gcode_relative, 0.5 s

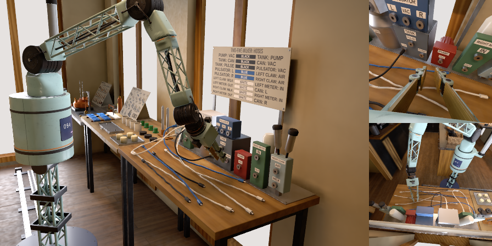R 942 -51 128, 43 55 -71, 78 -62 -1, 28. Base. Camera 947 -1480 639, -12 96 -24, 99 13 2

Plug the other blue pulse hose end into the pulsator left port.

G91 G1 X52.3 Y-7.6 Z-38.6 A0.2 B-0.1 C4.4 S0.0
